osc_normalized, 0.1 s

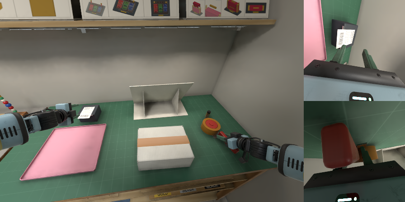R 516 -464 24, 77 16 -62, -20 98 0, 37. L 651 421 163, 85 1 -53, 53 2 85, 52. Base. Camera 133 -5 627, 78 -4 -62, -6 -100 0

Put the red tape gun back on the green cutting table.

[0.000, 0.000, 0.000, 0.000, 0.000, 0.000, -0.09, 0.000, 0.000, 0.000, 0.000, 0.000, 0.000, 0.06, 0.000, 0.000, 0.000]
